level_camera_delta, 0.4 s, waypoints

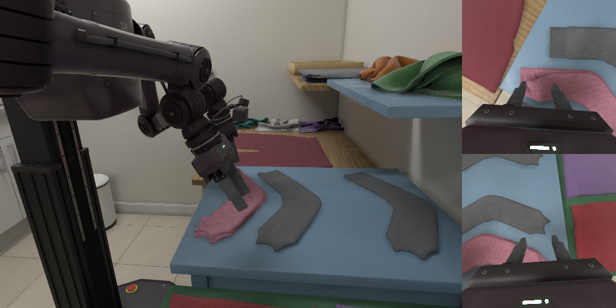R 12 265 499, 49 87 -7, -14 0 -99, 52. L -7 294 825, 25 97 8, 31 0 -95, 52. Base. Camera 510, -1 33 94, 100 4 0

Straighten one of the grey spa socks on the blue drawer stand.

R501500500 L502499500500501500501 B500500500
